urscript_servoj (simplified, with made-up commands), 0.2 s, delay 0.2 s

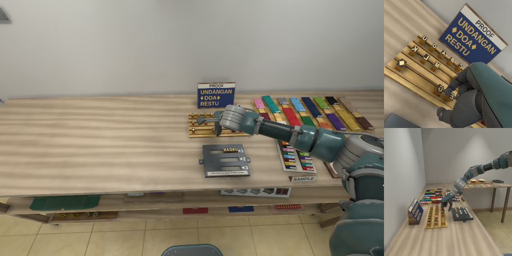R joints 62 47 -84 101 34 -61 68, 581 -142 62, 0 0 -100, 100 -1 0, 14, tips 14 26 124, 15 67 126, 7 43 72, -10 41 64, -21 39 58. Torso joints 736. Base. Camera 130 -7 651, 62 -3 -78, -5 -100 0
servoj([1.0834, 0.8220, -1.4622, 1.7679, 0.5898, -1.0720, 1.1828])
rq_move(218)
set_thumb([0.014, 0.026, 0.124])
set_index([0.015, 0.067, 0.126])
set_middle([0.007, 0.043, 0.072])
set_ring([-0.010, 0.041, 0.064])
set_little([-0.021, 0.039, 0.058])
set_torso([0.736])
set_base([0.000, 0.000, 0.0000])

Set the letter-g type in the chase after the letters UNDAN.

servoj([1.0950, 0.7715, -1.4527, 1.6861, 0.6141, -1.0561, 1.1465])
set_thumb([0.015, 0.026, 0.124])
set_index([0.014, 0.066, 0.126])
set_middle([0.007, 0.043, 0.074])
set_ring([-0.010, 0.041, 0.066])
set_little([-0.021, 0.040, 0.059])
set_base([0.000, 0.000, -0.0004])
